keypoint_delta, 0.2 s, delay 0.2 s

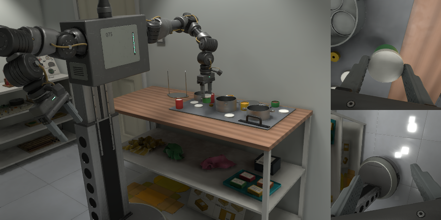R -301 327 869, 40 90 20, -31 33 -89, 76. L 203 511 1774, 0 100 0, -69 0 -73, 53. Base. Camera 1438, -2 32 95, 100 7 0

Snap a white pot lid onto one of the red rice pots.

R511567503525469512553479509 L514488451505501512497501488 B500500500
